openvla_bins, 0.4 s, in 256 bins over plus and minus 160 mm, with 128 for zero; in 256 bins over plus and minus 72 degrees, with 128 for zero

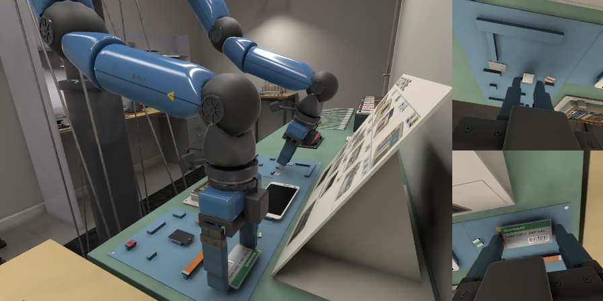R 13 158 361, 4 95 30, -50 28 -82, 84. L 171 24 712, -29 81 51, -53 30 -79, 23. Base. Camera 282, -4 -95 -30

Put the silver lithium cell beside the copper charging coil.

128 128 128 128 128 127 194 128 128 128 128 128 128 63 128 128 128
